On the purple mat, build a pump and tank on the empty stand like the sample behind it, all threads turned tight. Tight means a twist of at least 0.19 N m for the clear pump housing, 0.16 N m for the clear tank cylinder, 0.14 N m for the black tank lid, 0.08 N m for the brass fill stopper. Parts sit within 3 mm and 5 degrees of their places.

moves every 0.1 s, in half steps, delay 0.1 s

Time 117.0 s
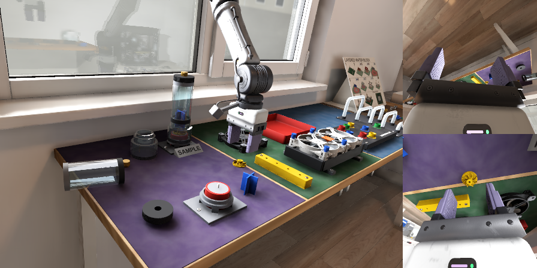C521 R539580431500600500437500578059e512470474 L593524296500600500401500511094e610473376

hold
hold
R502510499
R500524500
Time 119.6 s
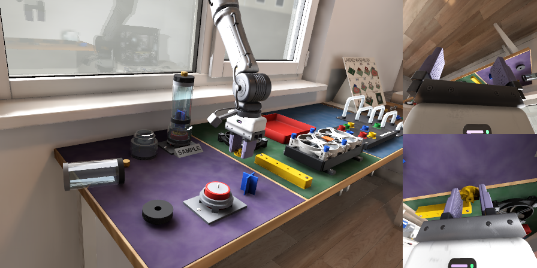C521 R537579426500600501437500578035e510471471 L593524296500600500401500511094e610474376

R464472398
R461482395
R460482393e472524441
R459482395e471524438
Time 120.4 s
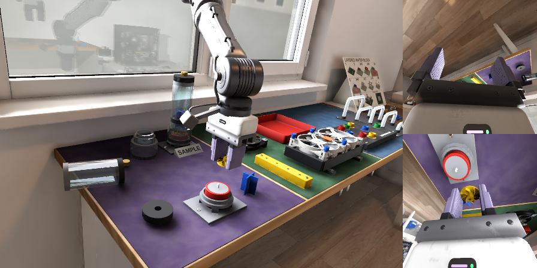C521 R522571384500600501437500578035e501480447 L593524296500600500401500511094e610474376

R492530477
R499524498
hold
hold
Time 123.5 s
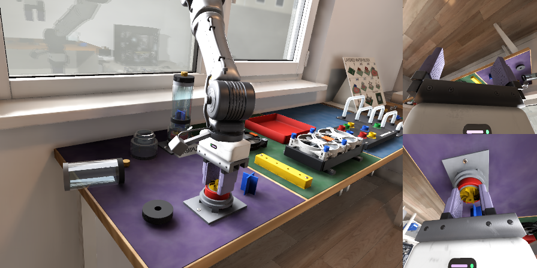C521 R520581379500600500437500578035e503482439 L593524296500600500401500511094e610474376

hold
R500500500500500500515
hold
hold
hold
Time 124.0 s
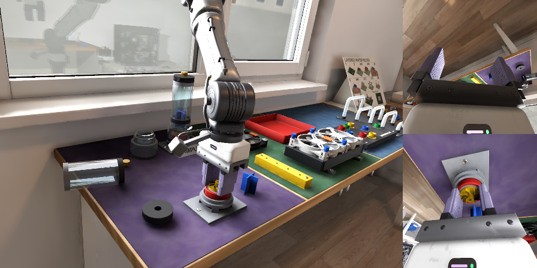C521 R520581379500600500437500578044e503482439 L593524296500600500401500511094e610474376

hold
hold
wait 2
R495464505500490500540
R486432516500476500540
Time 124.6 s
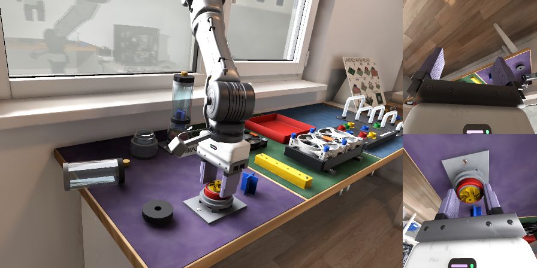C521 R520578379500600500435500576050e501481441 L594524296500600500401500511094e610474376

R464438541500442500540e415478552
R448464560500410500540e382470538
R437482571502394499540
R437488573502390499538
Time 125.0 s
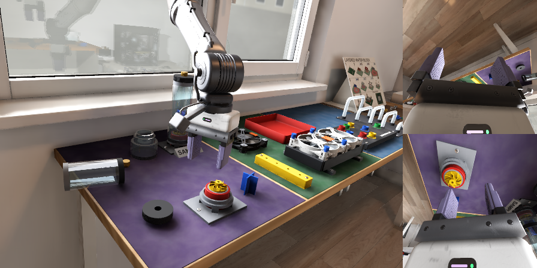C521 R510569390500600500404500529065e480476450 L593524296500600500401500511094e610474376

R437492571500392500500
R437492571500392500500
R438492571502392499500
R438492571502392499500
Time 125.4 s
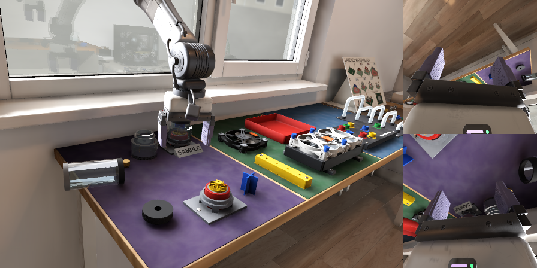C521 R497567405500600500412500452094e458465450 L593524296500600500401500511094e610474376

R438492571500392500500
R438490571500392500500
R438490571500392500500
R438494569502394499500
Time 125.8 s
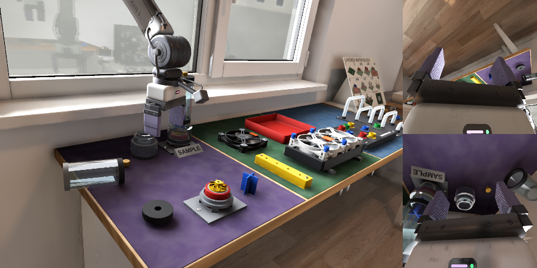C521 R484565420499600500473500404094e442453447 L593524296500600500401500511094e610474376

R441502566502398499500
R446514560500406500500
R466530542500436500500
R485538521500468500500
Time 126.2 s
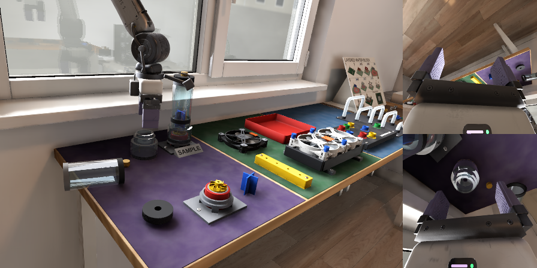C521 R473567433499600500537500407094e437449444 L593524296500600500401500511094e610474376

R499528504
R498510501500498500500
hold
hold
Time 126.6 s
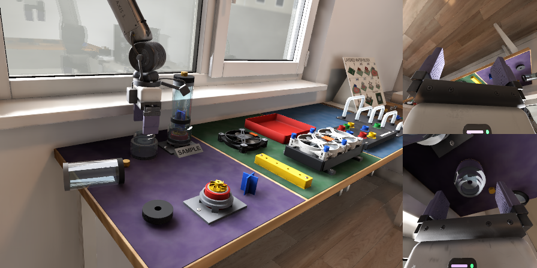C521 R472571433500600500541500409094e439451443 L593524296500600500401500511094e610474376

R501512502
R499528502
R501550502
R500564500
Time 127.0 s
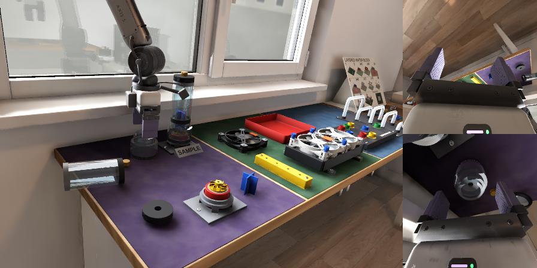C521 R472577434500600500541500409094e443455443 L593524296500600500401500511094e610474376

R502556499
R500538500
R498520501
hold
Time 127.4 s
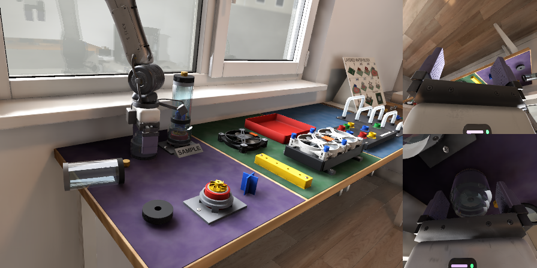C521 R472586434500600500541500409094e450461442 L593524296500600500401500511094e610474376

hold
hold
R500500500500500500474
hold
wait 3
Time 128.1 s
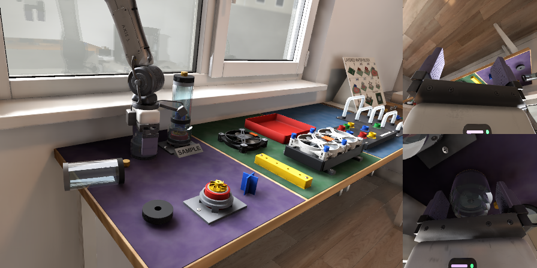C521 R472586434500600500541500409086e450461441 L593524296500600500401500511094e610474376

hold
hold
hold
R500494500
R503462495500494500494
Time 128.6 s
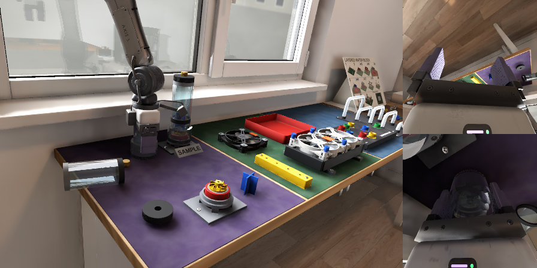C521 R472586434500600500541500409071e449461442 L593524296500600500401500511094e610474376

R511430487500482500500
R529424463500452500500
R555438437502422499500
R573460418502404499500
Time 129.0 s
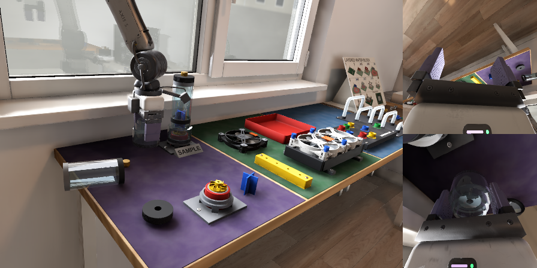C521 R477573429500600500561500421071e440454435 L593524296500600500401500511094e610474376

R576476413500396500500
R576484415500394500500
R576484413500394500500
R575484411500394500500
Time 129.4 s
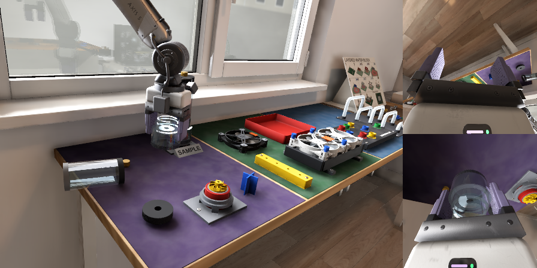C521 R493568411499600500599501485071e444457414 L593524296500600500401500511094e610474376

R574484413500394500500e545506378
R574484415502394499500e555498375
R574486415502394499500e566492376
R571492418500398500500
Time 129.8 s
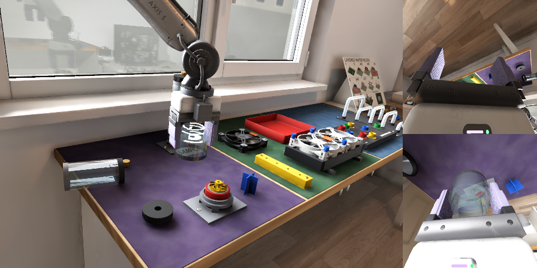C521 R508564393500600500581500558071e455457389 L593524296500600500401500511094e610473376

R565502426500408500500
R543520451500440500500
R520534476500470500500
R505526496500490500500
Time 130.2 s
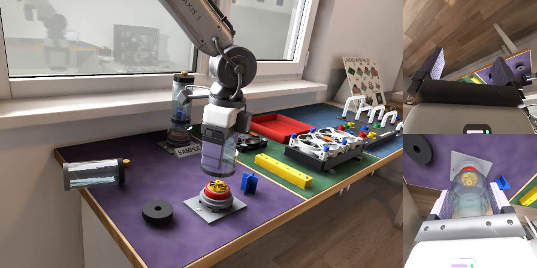C521 R520567379500600500538500592071e470457375 L594524296500600500401500511094e610473376

hold
hold
R498500501
hold
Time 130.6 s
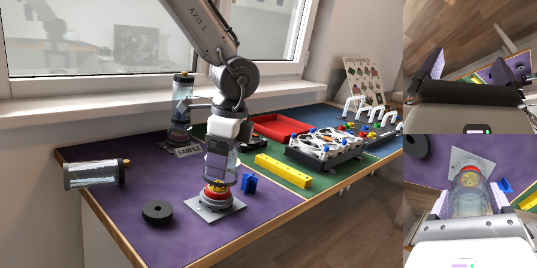C521 R520569379500600500536500593071e471458375 L593524296500600500401500511094e610473376

R498510501
R497518503
R499526502
R498530501
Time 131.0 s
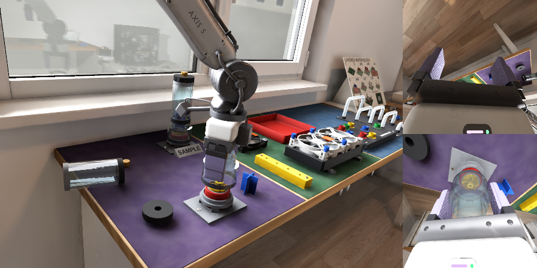C521 R520572379500600500536500593071e472460376 L593524296500600500401500511094e610473376

R499530498
R500524500
R500518500
R500512500
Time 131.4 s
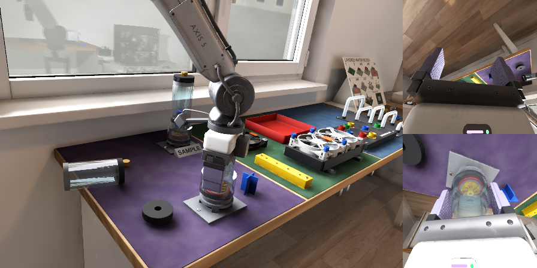C521 R519578379500600500536500593071e476462377 L593524296500600500401500511094e610473376

R500506500
hold
hold
R498504501499548498500
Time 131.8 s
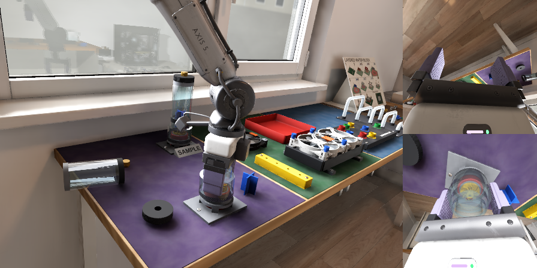C521 R520578379500600500536501593071e477463377 L593524296500600500401500511094e610473376

R498504501499596498500
R495504504502616499500
R498502499500618500500
R499502498499620502500
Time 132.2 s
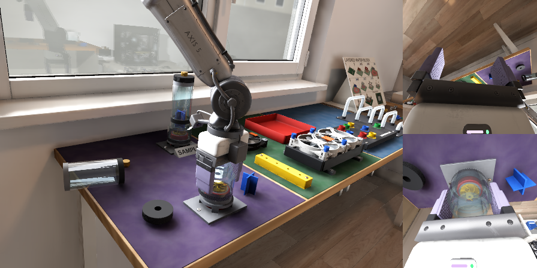C521 R520579380501600501585499553071e472467388 L593524296500600500401500511094e610473376

R498502501499620502500
R498502501501618502500
R499502498501618502500
R498504499501618502500
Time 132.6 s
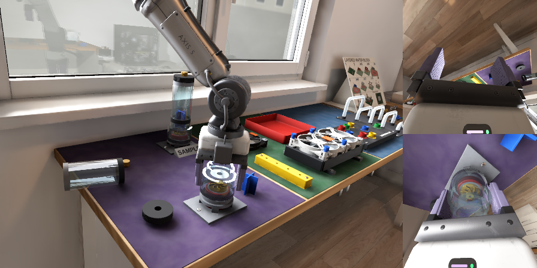C521 R520579380501600500595500469071e470471401 L593524296500600500401500511094e610473376

R498504501501618502500
R496504501501620502500
R496504501501620502500
R499504502501620502500
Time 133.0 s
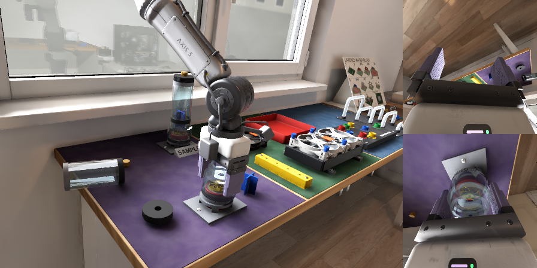C521 R520579379500600500539500408071e472475413 L593524296500600500401500511094e610473376

R499502502502618499500
R505502505501618498500
R500500500500618500500
R502500499500616500500
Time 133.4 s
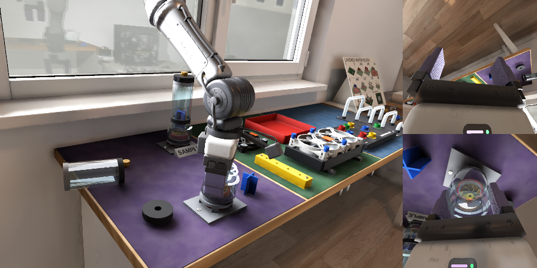C521 R520579380500600500455500411071e479478424 L593524296500600500401500511094e610473376

R499500498500616500500
R501500498501618502500
R502500499501618502500
R501500502500616500500
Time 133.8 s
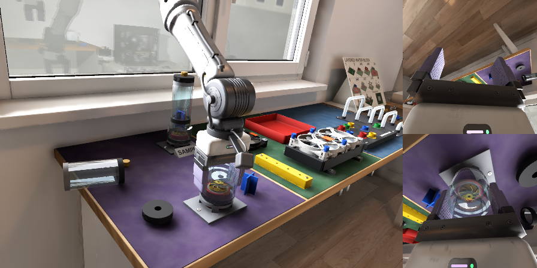C521 R520579379500600501403501476071e489480434 L593524296500600500401500511094e610473376

R500500500498618501500
R499500498499618502500e562504529
R502500499501618502500
R499500498500616500500
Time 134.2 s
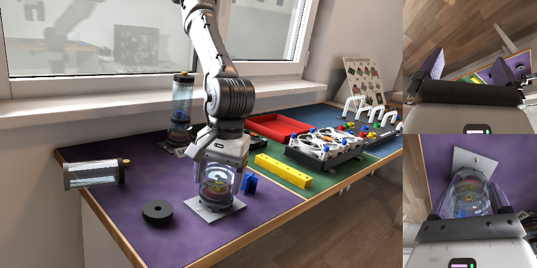C521 R520579380500600500419500559071e502481440 L593524296500600500401500511094e610474376

R500500500500616500500
R501500498500616500500
R502500499500616500500
R502500499501618502500e575492494
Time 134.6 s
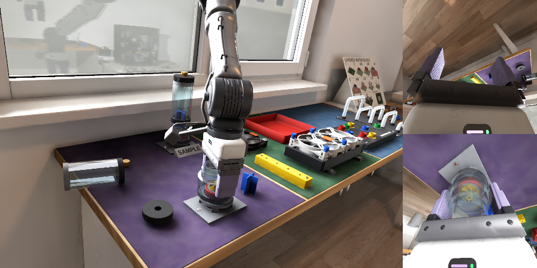C521 R520579379501600500491500600071e519481442 L593524296500600500401500511094e610473376

R500500500501610502500e548494493
R499500498501570502500
hold
hold
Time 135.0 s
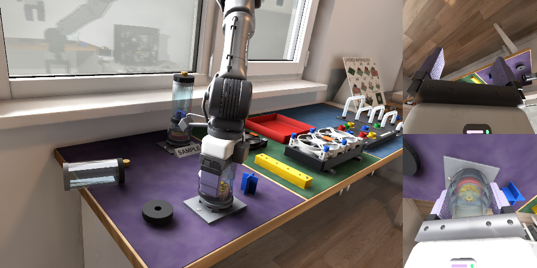C521 R520579380500600500552500586071e526480441 L593524296500600500401500511094e610474376

hold
R500498500500500500512
hold
hold
hold
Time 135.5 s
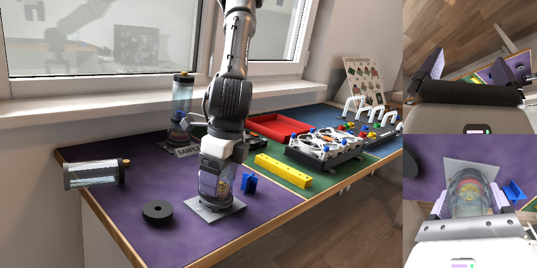C521 R520579380500600500552500586074e526480441 L593524296500600500401500511094e610474376

hold
hold
R500500500500492500500
R500498500500454500500e463506508
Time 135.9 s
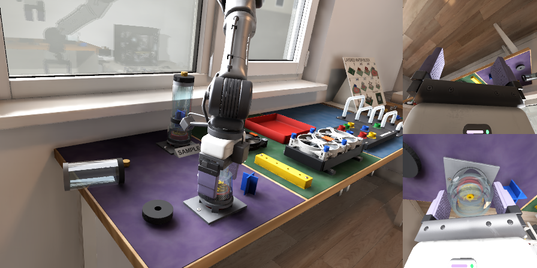C521 R520579379500600500550500587083e526480441 L593524296500600500401500511094e610474376

R500496500500412500500
R496498501500390500500
R498500499499384498500
R498500499499384498500
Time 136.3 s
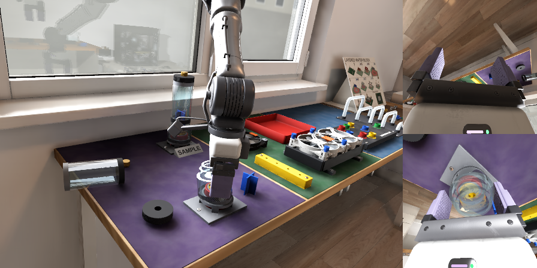C521 R520579380500600500481500598083e512481443 L593524296500600500401500511094e610474376

R498498499500384500500e419502485
R500500500500386500500
R500500500500386500500
R500500500499386498500
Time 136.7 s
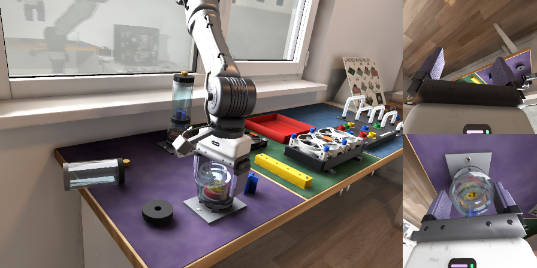C521 R519579380499600500414499551083e496481439 L593524296500600500401500511094e610474376

R501500496499384498500
R501500496500386500500
R505498495499384498500
R510498491499384498500
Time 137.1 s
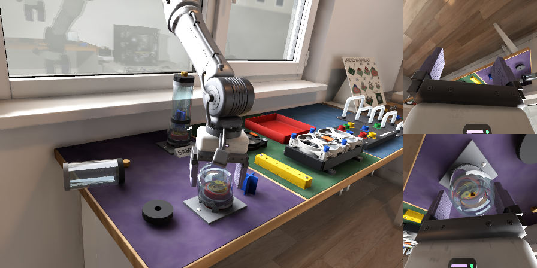C521 R518579381499600500404499471084e484480431 L593524296500600500401500511094e610474376

R514498492499384498500e458488443
R514500496501386498500
R519500495501384498500
R521500501501382498500
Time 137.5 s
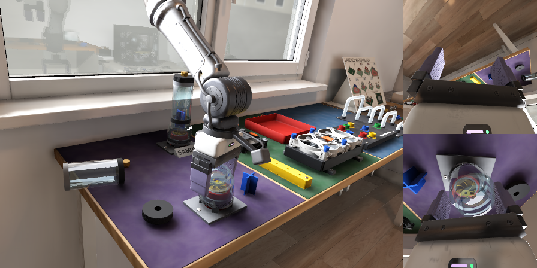C521 R518579379499600500457499410083e475477420 L593524296500600500401500511094e610473376

R512500505501382498500
R498498499500386500500
R497498497500386500500
R504500499500386500500
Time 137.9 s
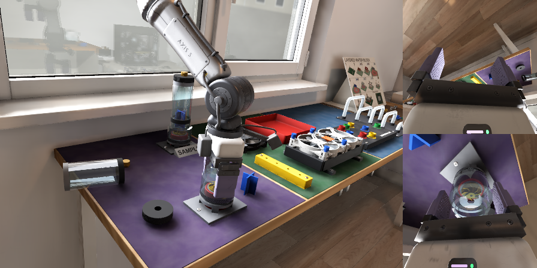C521 R520579380500600500540500408083e471474409 L593524296500600500401500511094e610473376

R500500500500386500500
R498500499500386500500
R499500498502386499500
R502500499502386499500
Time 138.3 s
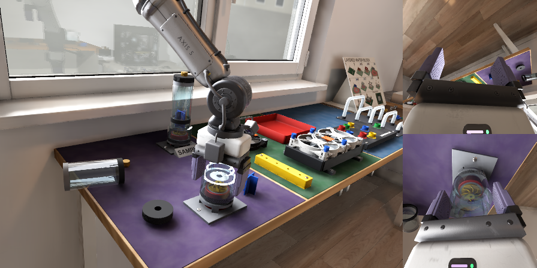C521 R519579380500600500595500468083e470470398 L593524296500600500401500511094e610473376

R502500499500386500500
R500500500500386500500
R502500499500386500500
R500500500500386500500
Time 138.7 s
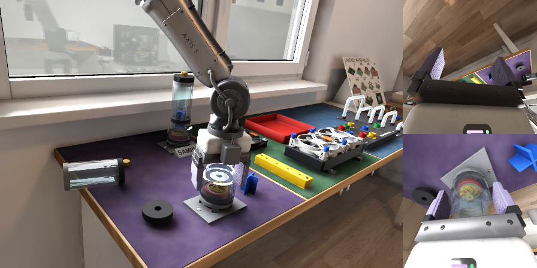C521 R520579379500600499587500549083e473466386 L593524296500600500401500511094e610473376

R500500500500394500485
R500498500500432500500
R500498500502474499500
R501500502
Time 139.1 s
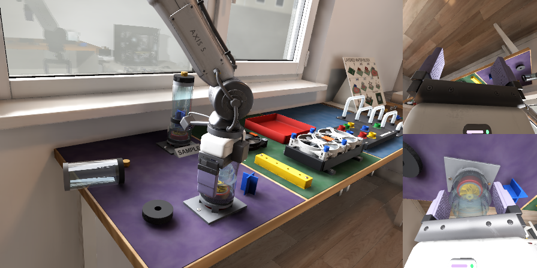C521 R519579380500600500551500586081e476463379 L593524296500600500401500511094e610473376

hold
hold
R502500499500500500495
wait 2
R502500499500548500500
R502500499500596500500
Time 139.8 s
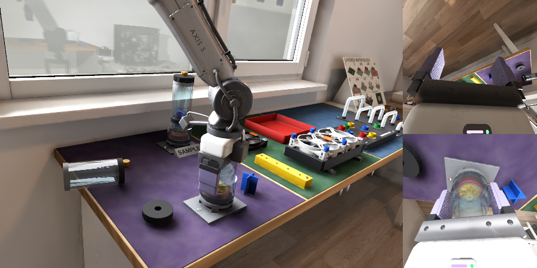C521 R519579380500600500554500584071e475464380 L593524296500600500401500511094e610473376

R502500499500618500500
R502500499500620500500
R501500498500620500500
R499500498500618500500
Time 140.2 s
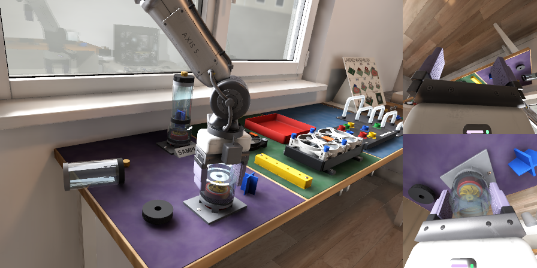C521 R520579380500600500599500516071e471468393 L593524296500600500401500511094e610473376

R499500498500618500500
R499500498500618500500e499518550
R498500499500618500500
R498500499500618500500
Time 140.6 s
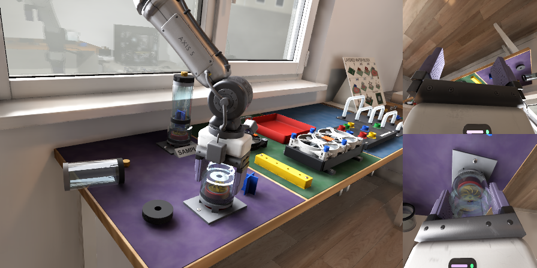C521 R520579380500600500576500435071e470472405 L594524296500600500401500511094e610474376

R496500499500616500500
R496500499500616500500
R496500499500618500500
R494500502500618500500
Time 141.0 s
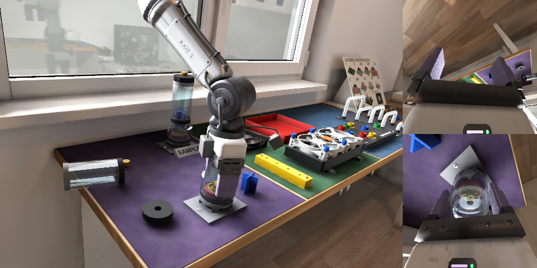C521 R520579379500600500501500400071e474476416 L594524296500600500401500511094e610474376

R494500502500618500500
R495500504500618500500
R495500504500618500500
R497500505502618499500
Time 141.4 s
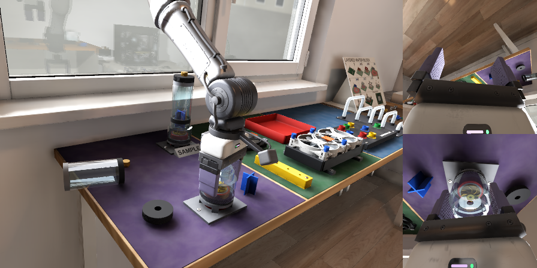C521 R520579379500600500424500435071e481479427 L594524296500600500401500511094e610474376

R497500505502618499500
R497500505500616500500e546508539
R497500505500616500500
R500500506499618498500
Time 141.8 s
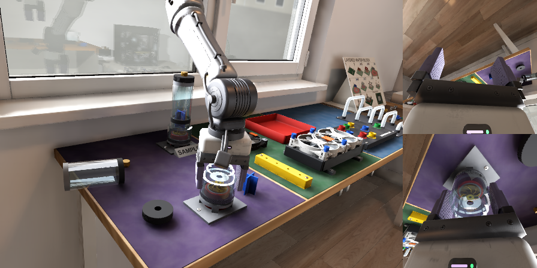C521 R520579379500600500401500515071e492481436 L594524296500600500401500511094e610474376

R500500506499618498500
R501500504499618498500
R501500504499618498500
R503500503499618498500e572498513
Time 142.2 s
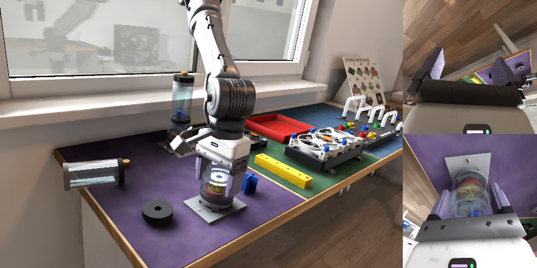C521 R519579379500600500447500585071e507481441 L594524296500600500401500511094e610474376

R503500503499616498500
R502500501500616500500
R502500501500618500500
R502500501500610500500e552494492
